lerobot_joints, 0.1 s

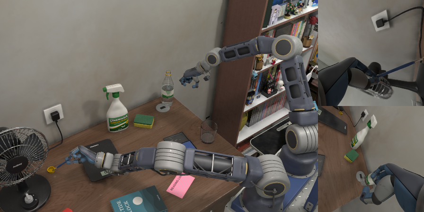R joints 35 38 43 95 -19 22 -15, 790 -129 209, 0 0 -100, 91 41 0, 17, tips 14 19 91, 14 60 91, 5 36 62, -8 34 55. L joints 46 72 32 77 -3 -68 -72, 864 538 151, 42 86 -27, -71 13 -70, 0, tips 13 -31 104, 14 -43 105, 5 -38 53, -8 -37 47. Torso joints 458. Camera -73 1008 1263, 52 -56 -64, -72 -69 2
{"right_j1.pos": 34.9, "right_j2.pos": 38.0, "right_j3.pos": 42.9, "right_j4.pos": 94.8, "right_j5.pos": -18.8, "right_j6.pos": 22.4, "right_j7.pos": -15.2, "right_grip.pos": 21, "right_thumb_x.pos": 14.2, "right_thumb_y.pos": 18.8, "right_thumb_z.pos": 90.5, "right_index_x.pos": 13.9, "right_index_y.pos": 59.9, "right_index_z.pos": 91.3, "right_middle_x.pos": 5.1, "right_middle_y.pos": 36.3, "right_middle_z.pos": 62.2, "right_ring_x.pos": -8.2, "right_ring_y.pos": 33.7, "right_ring_z.pos": 55.4, "left_j1.pos": 45.9, "left_j2.pos": 72.0, "left_j3.pos": 31.7, "left_j4.pos": 76.8, "left_j5.pos": -2.9, "left_j6.pos": -67.8, "left_j7.pos": -71.6, "left_grip.pos": 0, "left_thumb_x.pos": 12.9, "left_thumb_y.pos": -31.2, "left_thumb_z.pos": 104.1, "left_index_x.pos": 14.0, "left_index_y.pos": -42.7, "left_index_z.pos": 105.4, "left_middle_x.pos": 5.3, "left_middle_y.pos": -37.7, "left_middle_z.pos": 53.1, "left_ring_x.pos": -8.3, "left_ring_y.pos": -36.6, "left_ring_z.pos": 47.2, "t1.pos": 458.2}

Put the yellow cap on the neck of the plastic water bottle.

{"right_j1.pos": 34.9, "right_j2.pos": 38.0, "right_j3.pos": 42.9, "right_j4.pos": 94.8, "right_j5.pos": -18.8, "right_j6.pos": 22.5, "right_j7.pos": -15.2, "right_grip.pos": 21, "right_thumb_x.pos": 14.2, "right_thumb_y.pos": 18.7, "right_thumb_z.pos": 90.5, "right_index_x.pos": 13.8, "right_index_y.pos": 60.4, "right_index_z.pos": 90.9, "right_middle_x.pos": 5.1, "right_middle_y.pos": 36.7, "right_middle_z.pos": 61.9, "right_ring_x.pos": -8.2, "right_ring_y.pos": 34.0, "right_ring_z.pos": 55.1, "left_j1.pos": 47.6, "left_j2.pos": 70.3, "left_j3.pos": 31.9, "left_j4.pos": 81.7, "left_j5.pos": -3.4, "left_j6.pos": -70.4, "left_j7.pos": -71.3, "left_grip.pos": 0, "left_thumb_x.pos": 16.3, "left_thumb_y.pos": -49.1, "left_thumb_z.pos": 97.1, "left_index_x.pos": 17.3, "left_index_y.pos": -25.4, "left_index_z.pos": 97.4, "left_middle_x.pos": 5.3, "left_middle_y.pos": -37.8, "left_middle_z.pos": 53.1, "left_ring_x.pos": -8.3, "left_ring_y.pos": -36.6, "left_ring_z.pos": 47.2, "t1.pos": 457.7}
